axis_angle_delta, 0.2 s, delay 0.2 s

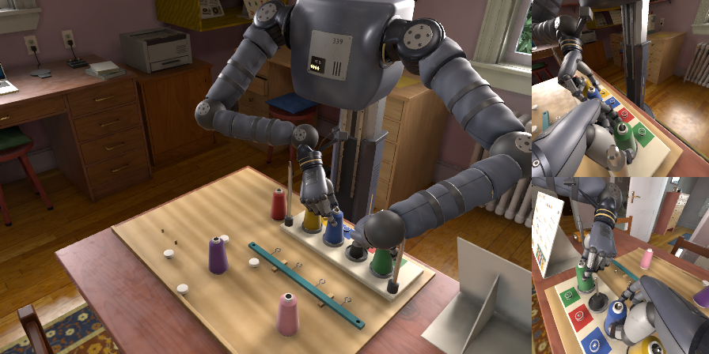R 293 164 112, -20 46 -86, 92 40 0, 25, tips 14 19 124, 15 72 126, 6 45 62, -10 43 56, -22 42 51. L 313 315 110, -45 21 -87, 44 90 -1, 33, tips 15 -14 124, 15 -79 126, 7 -43 74, -10 -40 66, -21 -39 60. Base. Camera 1048 582 746, -65 -56 -52, -65 76 -1

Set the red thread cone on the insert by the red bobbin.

right position: 0.0 0.0 0.0; gripper: 3.4; thumb: 0.1 -0.5 0.0; index: 0.0 0.8 0.0; middle: 0.0 -0.1 1.0; ring: 0.0 -0.3 0.7; little: 0.1 -0.2 0.6
left position: 0.0 0.0 0.0; thumb: 0.0 0.0 0.0; index: 0.0 0.0 0.0; middle: 0.0 0.0 0.0; ring: 0.0 0.0 0.0; little: 0.0 -0.1 0.0
base: 0.0 0.0 0.0
